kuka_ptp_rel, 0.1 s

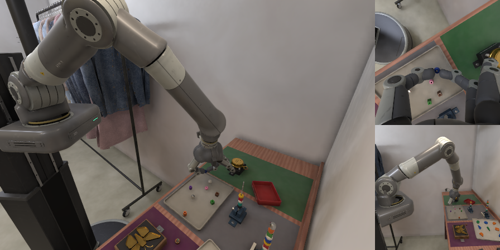R joints 25 56 32 96 -30 42 -20, 628 56 936, -2 26 -97, 95 32 7, 8, tips 0 -18 158, 30 113 167, 0 14 160, -30 113 166. Torso joints 913. Base. Camera 588 -534 1431, -6 90 -42, 100 6 0

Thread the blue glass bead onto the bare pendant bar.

PTP_REL {A1 0.88, A2 -1.15, A3 -0.20, A4 0.00, A5 1.46, A6 -0.07, A7 2.03}
GRIP(4.3)
